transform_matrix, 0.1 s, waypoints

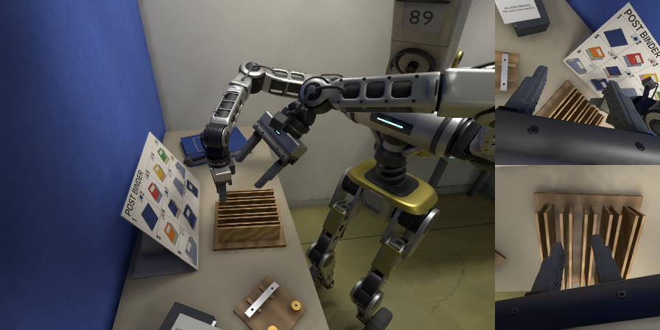R 511 -264 969, 1 0 -100, -33 -94 0, 33. L 532 -83 1179, 60 -28 -75, -4 -95 32, 70. Base. Camera 822 297 1540, -48 -65 -59, -79 61 -2
right matrix: 0.943 -0.332 0.007 0.511 -0.332 -0.943 -0.001 -0.264 0.007 -0.002 -1.000 0.969; gripper: 0.033
left matrix: 0.798 -0.042 0.601 0.532 0.159 -0.948 -0.277 -0.083 0.581 0.317 -0.750 1.179; gripper: 0.070
base: 0.000 0.000 0.000

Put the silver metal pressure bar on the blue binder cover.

right matrix: 0.943 -0.333 0.007 0.511 -0.333 -0.943 -0.001 -0.263 0.007 -0.001 -1.000 0.969
left matrix: 0.800 -0.042 0.598 0.532 0.156 -0.948 -0.276 -0.082 0.579 0.315 -0.752 1.179
base: 0.000 0.000 0.109
